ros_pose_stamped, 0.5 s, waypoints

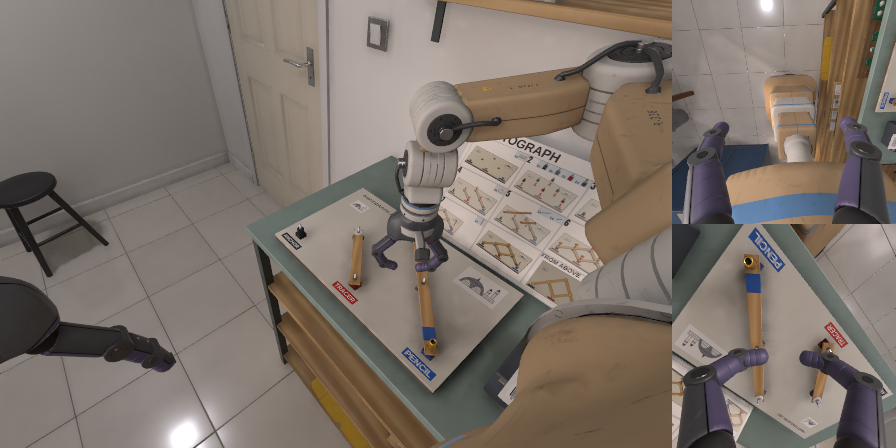R 310 -423 139, 0 0 -100, 71 70 0, 32, tips 0 -25 130, 0 24 130. L 283 48 351, -1 0 -100, 0 -100 0, 126, tips 0 75 146, 0 -74 147. Base. Head -40 42. Camera 84 -57 631, 56 -48 -67, -64 -77 0
right_pose: {position: {x: 0.3105, y: -0.4226, z: 0.1392}, orientation: {x: 0.387, y: 0.922, z: -0.002, w: 0.001}}
right_gripper: {position: 0.0319}
right_thumb: {thumb_x: 0.0000, thumb_y: -0.0246, thumb_z: 0.1302}
right_index: {index_x: 0.0000, index_y: 0.0240, index_z: 0.1305}
left_pose: {position: {x: 0.2832, y: 0.0481, z: 0.3507}, orientation: {x: -1.000, y: -0.001, z: 0.005, w: 0.002}}
left_gripper: {position: 0.1261}
left_thumb: {thumb_x: 0.0000, thumb_y: 0.0745, thumb_z: 0.1460}
left_index: {index_x: 0.0000, index_y: -0.0740, index_z: 0.1466}
base: {forward: 0.0000, left: 0.0000, turn_left: 0.000}
head: {pan: -0.699, tilt: 0.735}

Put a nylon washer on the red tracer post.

right_pose: {position: {x: 0.3101, y: -0.4226, z: 0.1392}, orientation: {x: 0.387, y: 0.922, z: -0.002, w: 0.001}}
right_thumb: {thumb_x: 0.0000, thumb_y: -0.0250, thumb_z: 0.1302}
right_index: {index_x: 0.0000, index_y: 0.0241, index_z: 0.1304}
left_pose: {position: {x: 0.2827, y: 0.0480, z: 0.3507}, orientation: {x: -1.000, y: -0.001, z: 0.005, w: 0.002}}
base: {forward: -0.1139, left: 0.0001, turn_left: -0.002}
head: {pan: -0.698, tilt: 0.735}
